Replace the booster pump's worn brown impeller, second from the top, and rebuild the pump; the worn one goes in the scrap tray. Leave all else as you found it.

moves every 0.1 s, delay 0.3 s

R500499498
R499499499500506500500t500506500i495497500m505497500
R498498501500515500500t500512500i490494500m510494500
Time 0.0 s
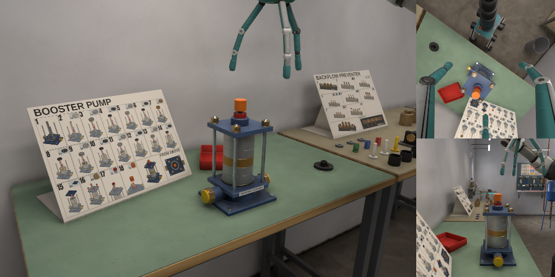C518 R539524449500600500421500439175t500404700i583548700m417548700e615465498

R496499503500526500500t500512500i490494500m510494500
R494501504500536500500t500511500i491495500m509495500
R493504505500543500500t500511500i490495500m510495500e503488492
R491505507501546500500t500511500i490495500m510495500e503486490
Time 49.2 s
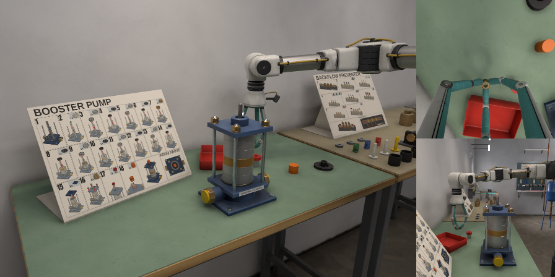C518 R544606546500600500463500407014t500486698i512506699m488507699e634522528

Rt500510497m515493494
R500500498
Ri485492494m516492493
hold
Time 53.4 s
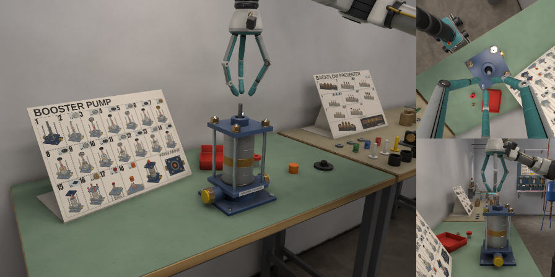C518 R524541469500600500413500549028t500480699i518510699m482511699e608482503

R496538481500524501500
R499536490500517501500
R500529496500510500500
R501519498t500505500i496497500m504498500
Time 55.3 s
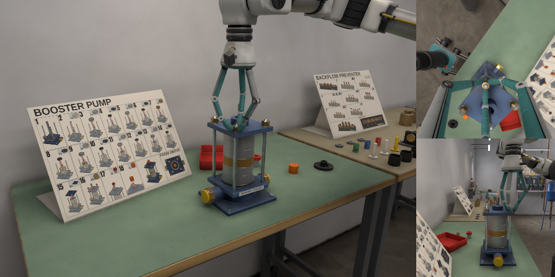C518 R519559449500600500429500571014t500487698i511507699m487507699e599487495

R500499499500425500500t500513495i485489493m520492492e498512502
R500499499500425500500t500515495i482488492m521491492
R500498499500425500500t500516494i481489491m522491491
R500498498500425500500m521490491
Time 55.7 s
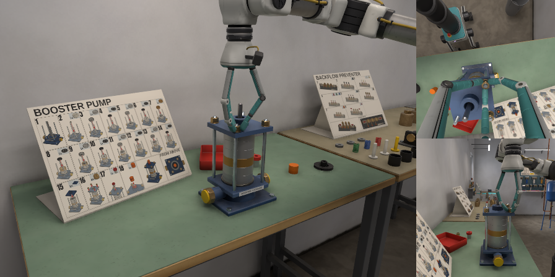C518 R519559449500600500400500498014t500487698i511506699m487506699e598492496

R500498498500425500500e497511500
R500498498500425500500
R500498498500425500500
R500498498500425500500e498509500
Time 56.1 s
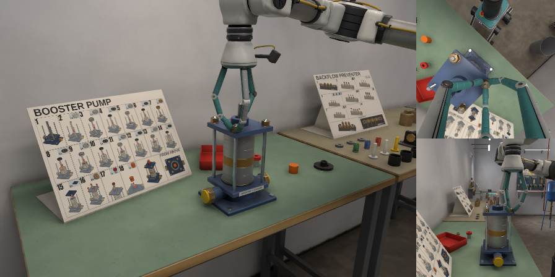C518 R519559450500600500437500422014t500487698i512506699m488507698e597496497

R500498498500426500500
R500498498500426500500
R500498497500425500500e499501499
R500498497500425501500e502491500
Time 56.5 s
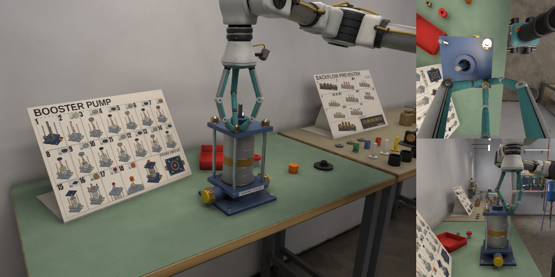C518 R519559450500600500519500402014t500487698i511506699m488507699e597500497

R500498497500425501500t500514495i483489492m519491492
R500498498500425500500t500515494i480488491m520490491
R500499498500425500500t500515495e500506501
R500498498500431500500t500512496i484491494m515492494
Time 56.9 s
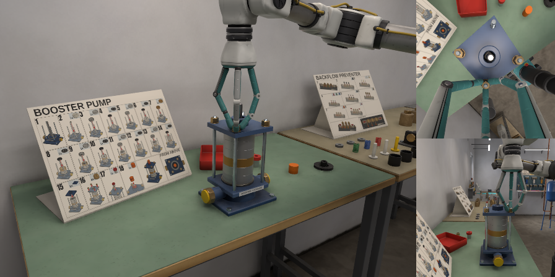C518 R519559450500600500587500451014t500487698i512506699m488507698e596500497

R501498498500462500500t500504499i495497498m505497498
R501498498500499500500t500499500i501500500m499500500
R501499498500535500500t500498500i501500500
R501499498500556500500t500498500i501501500m499501500e501494500
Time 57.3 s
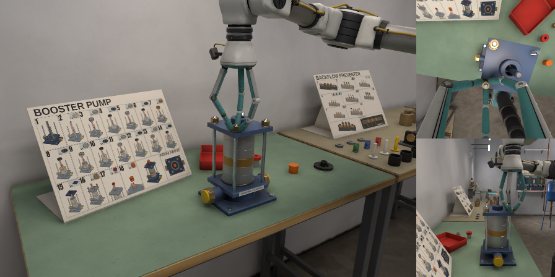C518 R519559450500600500595500531014t500487698i512506699m488507698e596501497

R500499499500567500500t500498500i501501500m498501500
R500499499500570500500
R500499499500571500500t500499500i500501499e502491500
R501500499500571500500
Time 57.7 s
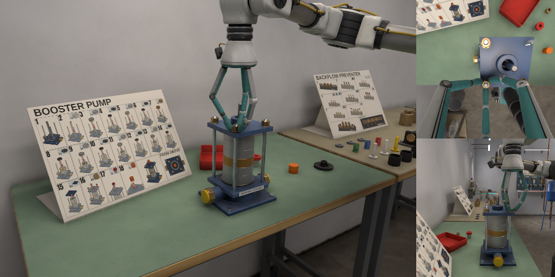C518 R519559449500600500600500495019t500484699i516507699m487508699e596501497

R500499499500572500500t500499500i501502500m499500500e501488498
R500499499500572499500t500498501m498501501
R500499499500572500500e502488498
R501499499500571500500
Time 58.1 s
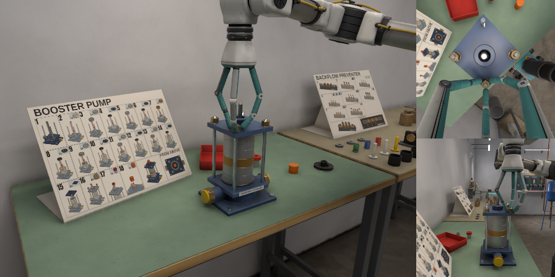C518 R519559449500600500564500423022t500483699i516508699m485509699e597498497

R501499499500571500500t500499500e502487498
R501499499500571500500m499500500
R500499499500572499500i501501501
R500499499500572500500e503486497
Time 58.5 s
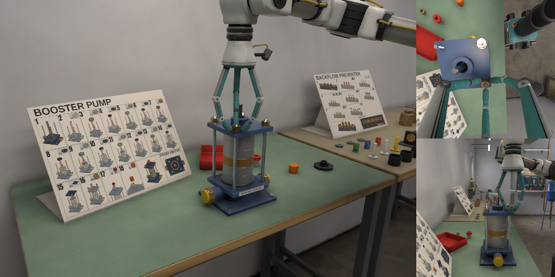C518 R519559449500600500486500401025t500481700i516509699m484510700e598493497

R500499499500571500500
R500499499500571500500e502484495
R500499499500571500500
R500499499500572500500e503483494
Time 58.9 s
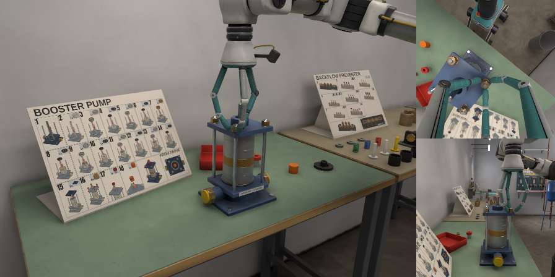C518 R519559449500600500417500444027t500480699i518510700m483510700e598489496

R500499499500572500500
R501499499500572500500e503481492
R501499499500571500500
R500499499500571500500e503479489
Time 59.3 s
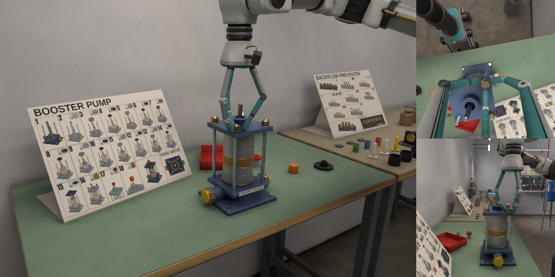C518 R519559449500600500403500523027t500480699i518510700m483510700e599484494

R500499498500571500500
R500499498500569500500t500503500i497498500m503499500
R501500498500557500500t500505500i495497500m505497500e502484489
R500499499500542500500i495497500
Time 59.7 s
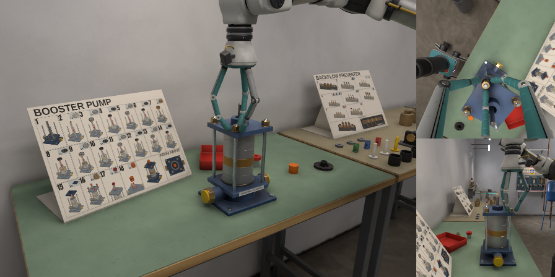C518 R519559450500600500451500587027t500480699i518510700m483510700e601477491

R500499500500524500500t500501500i498499499m501499500
R500499499t500504498i493496497m506496497
Rt500510496i486492494m514492494
Rt500516494i479488491m521488491
